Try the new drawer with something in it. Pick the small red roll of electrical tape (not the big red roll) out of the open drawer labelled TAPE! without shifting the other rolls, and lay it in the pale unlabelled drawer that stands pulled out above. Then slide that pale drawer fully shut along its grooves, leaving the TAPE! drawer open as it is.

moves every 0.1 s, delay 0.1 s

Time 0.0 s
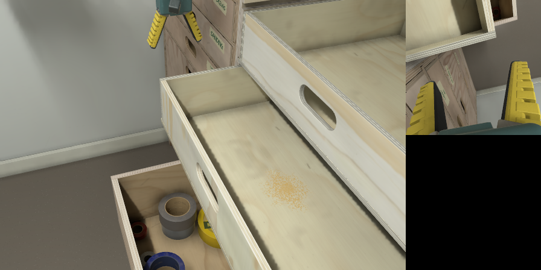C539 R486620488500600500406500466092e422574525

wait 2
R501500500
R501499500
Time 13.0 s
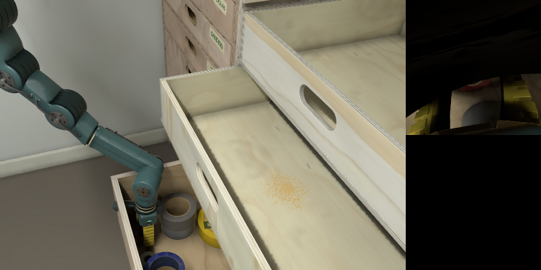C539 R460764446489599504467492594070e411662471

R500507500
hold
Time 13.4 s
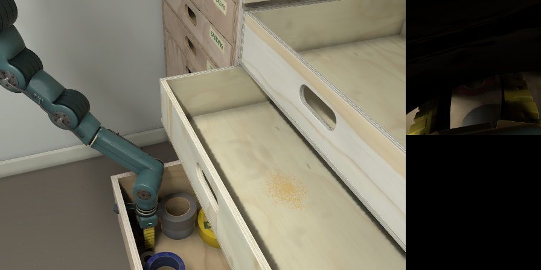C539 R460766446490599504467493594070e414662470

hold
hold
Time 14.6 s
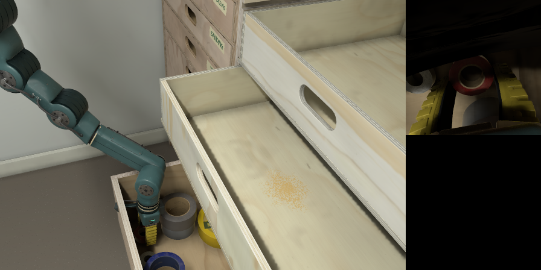C539 R462761444489599499460497592056e412662471

R514462483493485495500
R511462484494485493500
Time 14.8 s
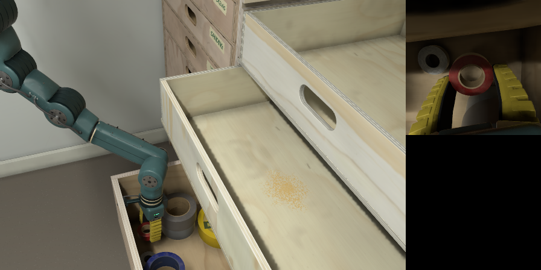C539 R466753440491599493450502587056e410661472

R510462485496485491500
R509463485497485489500
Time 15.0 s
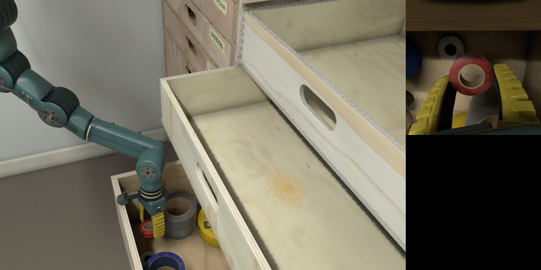C539 R468744437498599487441509580056e405661472

R506463485498486488500
R505461486499486488500
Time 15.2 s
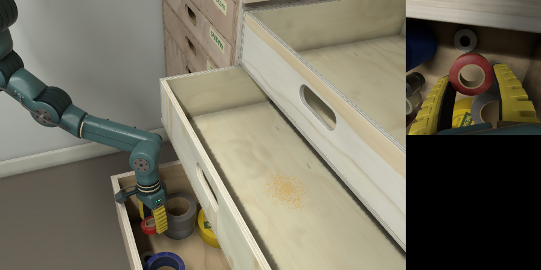C539 R470736434508599485433516572056e400661473

R504458487500486489500
R502455487500486491500
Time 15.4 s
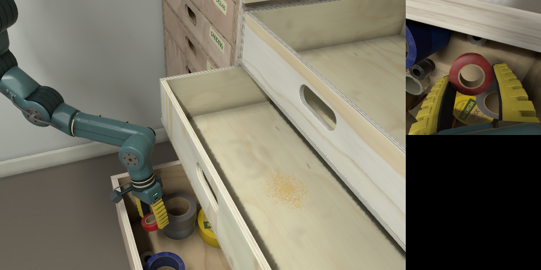C539 R471727430518597486427523565056e394661473

R500451487500486492500
R499449488499487495500
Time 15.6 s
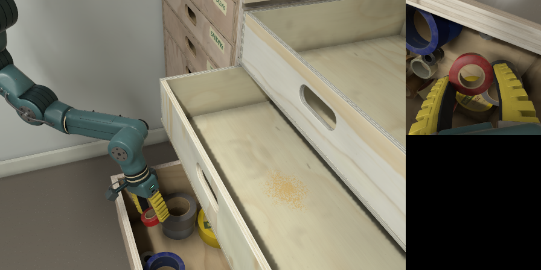C539 R471717428527596488423529556056e391660473

R499448489498488499500
R500447491497490502500
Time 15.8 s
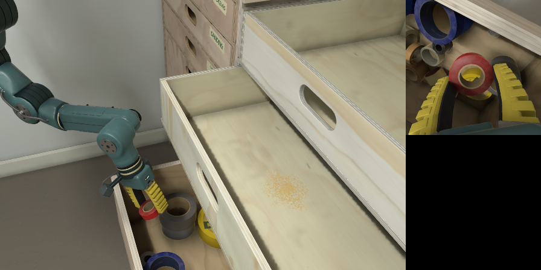C539 R471706425533594490419533548056e390658472

R500447491496491504500
R500447492494491505500
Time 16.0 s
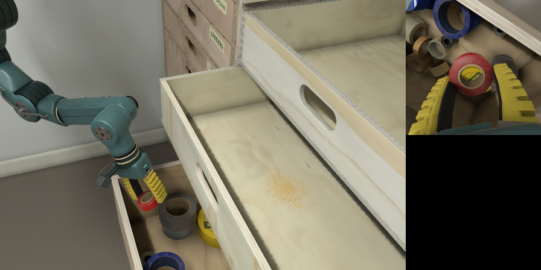C539 R471694423533594491415534540056e392655471

R501446493494492506500
R502447495493492506500
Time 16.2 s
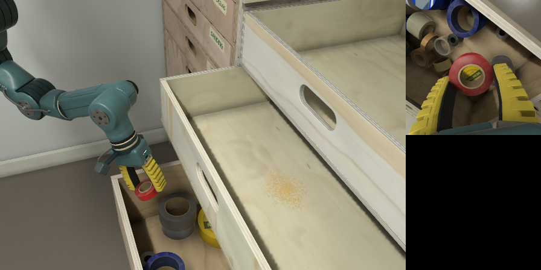C539 R470682421531595489411533533056e395652469

R504446495492492506500
R506447496492492506500
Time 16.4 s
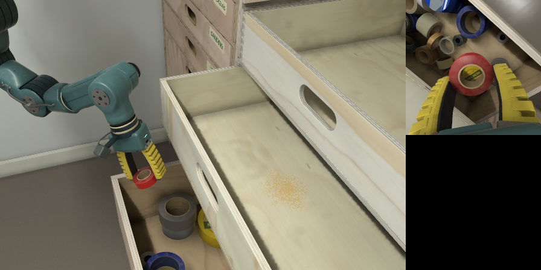C539 R471671420527595486408530525056e400648468

R509447498491492505500
R513448501490491504500
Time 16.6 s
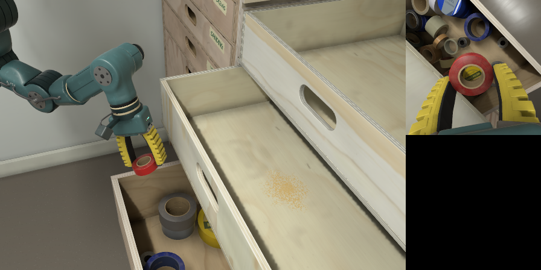C539 R472659419524595482406528518056e406643466

R517449503490490504500
R525453506491488504500
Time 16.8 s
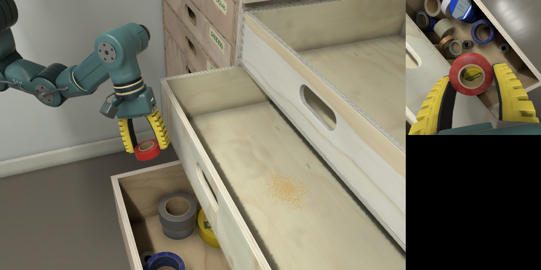C539 R474647419523594476404525509056e412638466

R531459511492486504500
R539469517494484505500
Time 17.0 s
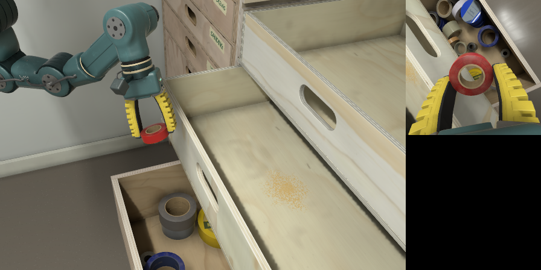C539 R479637420522593472402522499056e417630466

R543481521497484507500
R545493524499486508500
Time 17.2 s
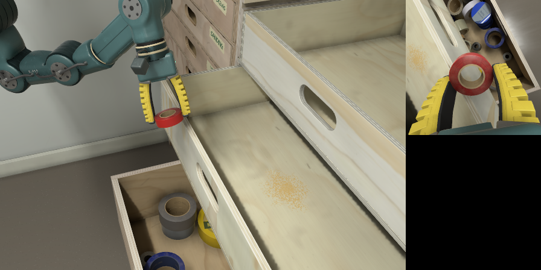C539 R488630423521593470403517486056e424622467

R545505526501487508500
R540520526503490508500
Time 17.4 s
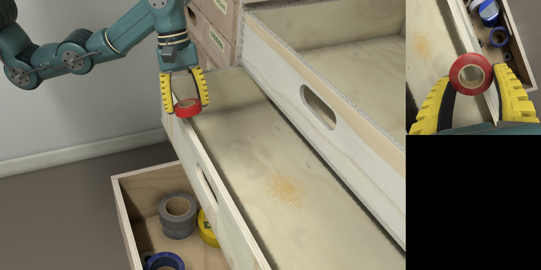C539 R497628428517594471404510476056e431616469

R534531525505493507500
R525542523506496507500
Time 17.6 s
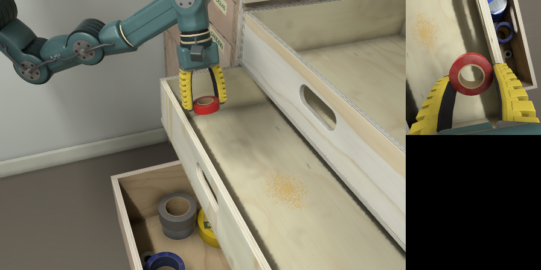C539 R507631434513596474405504468056e437611471

R517547521507500507500
R510551518507502506500
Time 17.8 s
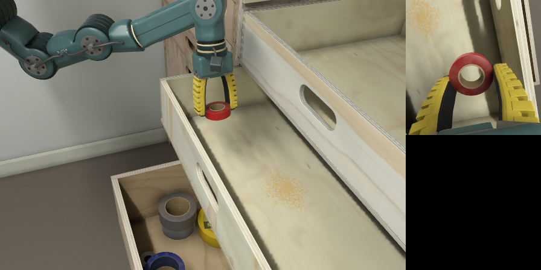C539 R513640439508597479406500465056e441609472

R507550516507504505500
R504545513506504505500
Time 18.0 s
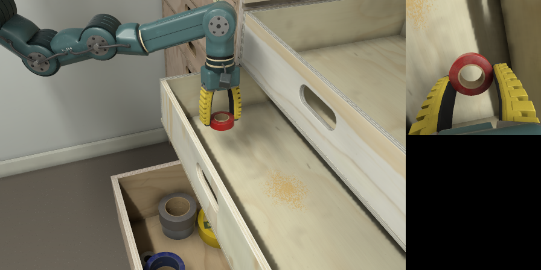C539 R515650443503599484406497466056e444610473

R503535509504503503500
R501525504
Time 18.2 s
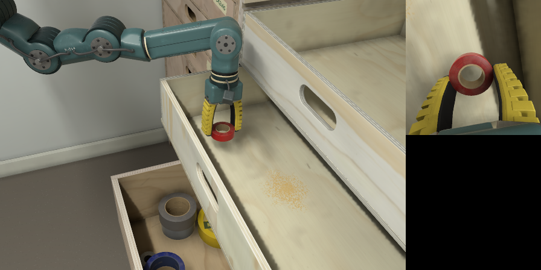C539 R516660446498599488405494468056e446611473

R500519501
R500514500
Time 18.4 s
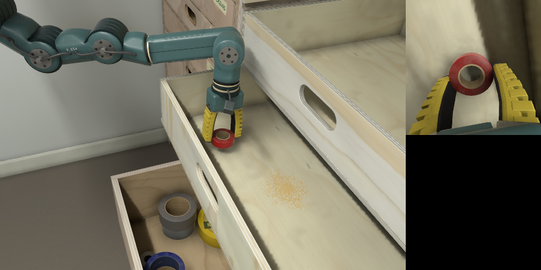C539 R516666447497599490405494470056e446613473

R500510500
R501505500
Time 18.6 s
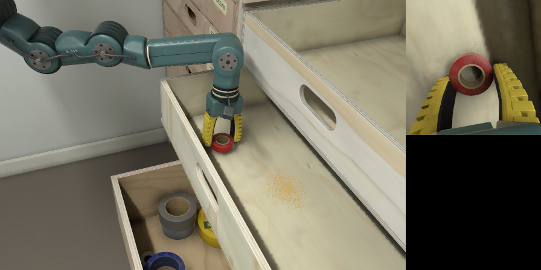C539 R516669447497599490405494470056e446614473

R500502500
Re501506499
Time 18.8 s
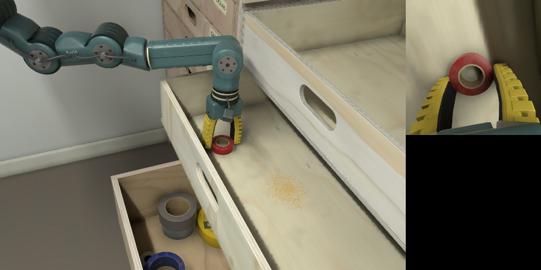C539 R516671447497599490405494470056e446615473

hold
hold
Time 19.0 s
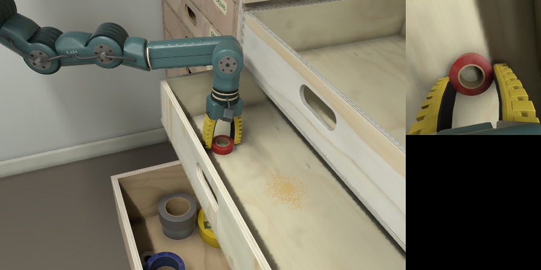C539 R516671447497599490405494470056e446615473

R500501500500500500518
hold
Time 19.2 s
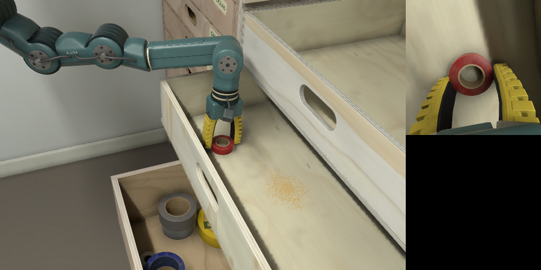C539 R516671447497599490405494470056e446616473

hold
hold
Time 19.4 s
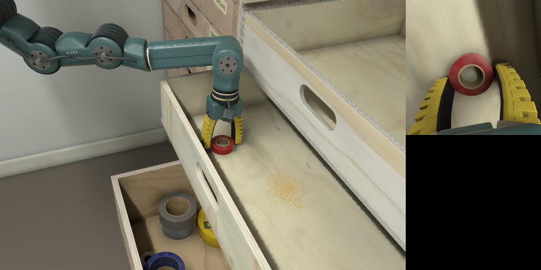C539 R516671447497599490405494470069e446616473

hold
hold
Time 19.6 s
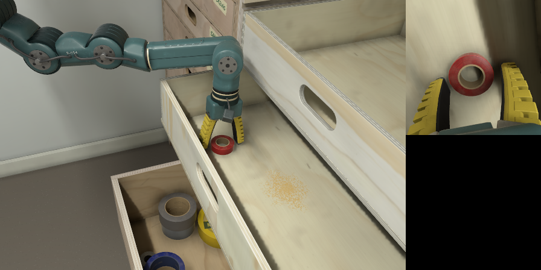C539 R516671447497599490405494470074e446616473

R500498500
R500491500
R500483500
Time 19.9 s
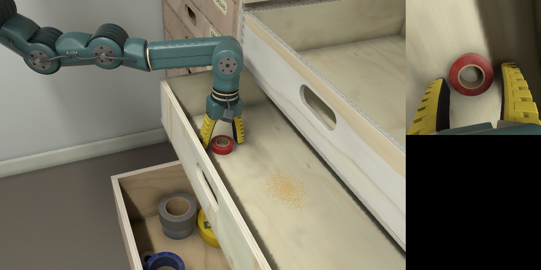C539 R516671447497599490405494470074e446616473

R501473500
R500468500
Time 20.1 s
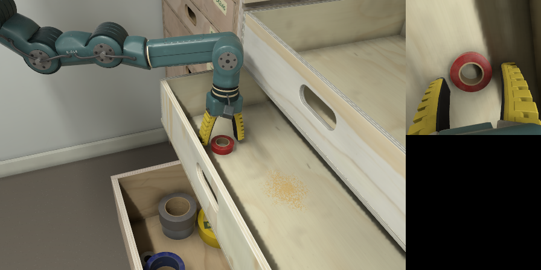C539 R516667447497599490405494470074e446614473

R500478500
hold
